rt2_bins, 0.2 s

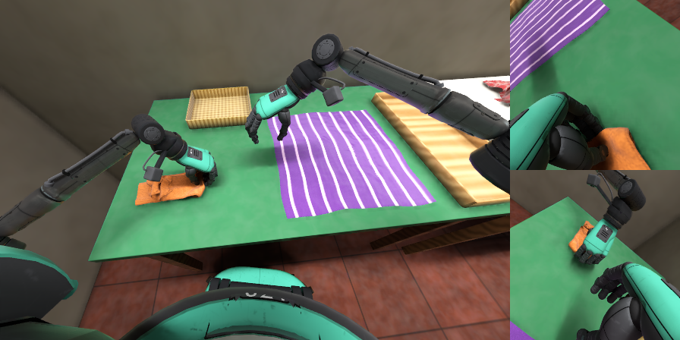R 482 4 142, -1 3 -100, -19 98 3, 52, tips 15 14 125, 21 80 125, 4 80 126, -12 81 122, -28 83 109. L 399 201 17, -5 21 -98, -25 94 22, 12, tips 15 -32 125, 21 -60 125, 4 -58 126, -13 -55 122, -28 -59 109. Base. Head 5 47. Camera 136 6 474, 57 6 -82, 9 -100 -1

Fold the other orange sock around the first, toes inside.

0 128 128 128 128 128 128 118 128 128 128 128 128 128 128 128 128 128 128 128 128 128 128 128 130 127 128 128 128 255 128 131 128 128 130 128 128 130 127 128 131 127 128 131 128 128 128 128 128 128
